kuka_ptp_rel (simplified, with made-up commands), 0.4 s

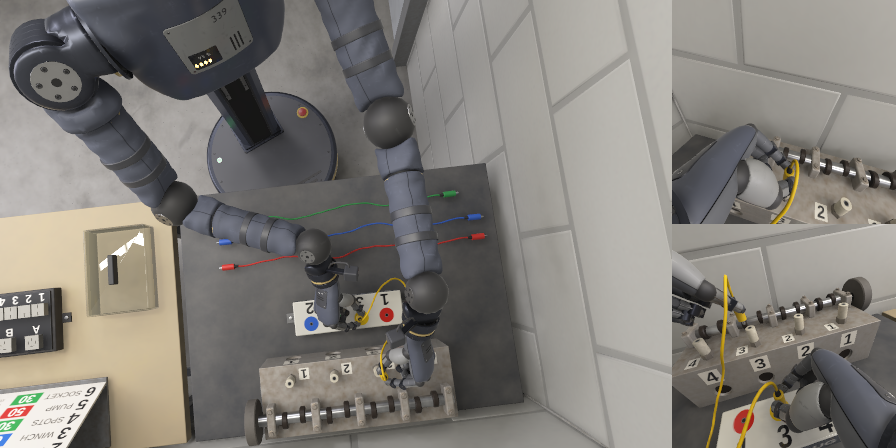R joints 30 5 -45 80 -22 -68 119, 662 -33 91, 57 41 -71, 58 -81 -1, 3, tips 15 34 124, 16 59 126, 6 44 65, -10 43 57, -22 41 52. L joints 61 -2 -33 39 45 -44 36, 775 -41 199, 6 -69 -73, -100 -10 1, 3, tips 16 -34 124, 16 -59 126, 7 -45 65, -10 -42 57, -22 -41 52. Torso joints 815. Base. Camera 551 -22 1056, -10 6 -99, 51 86 0

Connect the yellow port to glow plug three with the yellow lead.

R: PTP_REL {A1 0.41, A2 -0.97, A3 -0.35, A4 -3.28, A5 -0.86, A6 1.98, A7 1.32}
R: GRIP(0.0)
L: PTP_REL {A1 1.29, A2 -0.31, A3 -4.24, A4 -3.54, A5 3.42, A6 2.80, A7 -0.11}
L: GRIP(0.0)
SET_torso({t1 1.0})
